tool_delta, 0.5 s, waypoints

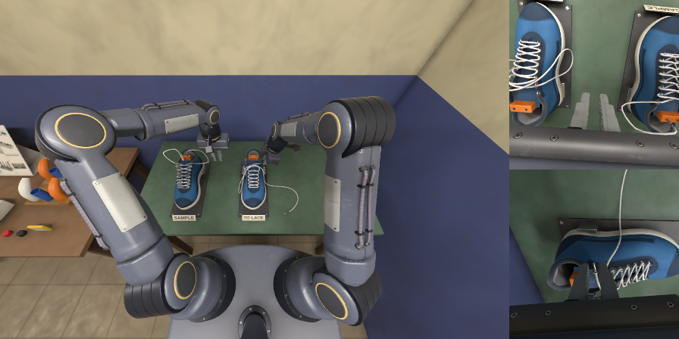R 51 614 495, -22 96 19, 6 21 -98, 14. L -156 556 464, 0 100 0, -100 0 0, 13. Base. Head 0 54. Camera 802, 0 81 59, 100 0 0

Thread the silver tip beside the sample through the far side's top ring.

R502500518499498496500 L497493503487486550500
